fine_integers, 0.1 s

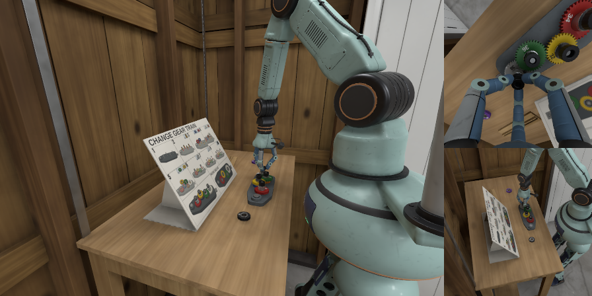R 271 -258 68, 0 -1 -100, 92 38 0, 17, tips 0 -17 146, 15 7 146, -14 9 145. Base. Camera 154 580 404, 33 -90 -29, -94 -34 -2
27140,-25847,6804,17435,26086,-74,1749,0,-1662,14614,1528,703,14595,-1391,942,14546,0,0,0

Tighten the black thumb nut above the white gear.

27239,-25860,6804,22981,21424,41,281,0,-653,14111,140,205,13898,-382,160,13945,3,-8,1
